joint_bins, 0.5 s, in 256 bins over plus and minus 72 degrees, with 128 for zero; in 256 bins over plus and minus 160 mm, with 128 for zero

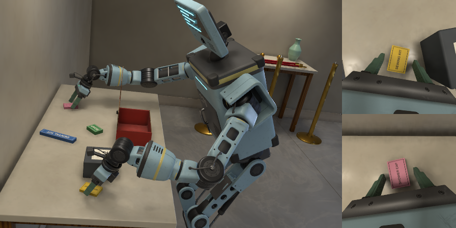R joints 80 35 -35 54 -129 65 -5, 719 -423 823, 51 7 -86, 13 -99 0, 76. L joints 71 41 -38 82 -121 73 -10, 641 318 825, 41 -24 -88, -52 -86 0, 76. Torso joints 409. Base. Camera 732 1368 1627, -28 -87 -41, -96 25 15

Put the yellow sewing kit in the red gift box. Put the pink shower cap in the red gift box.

128 127 128 126 128 127 127 107 128 127 128 126 128 127 127 107 128 128 128 128
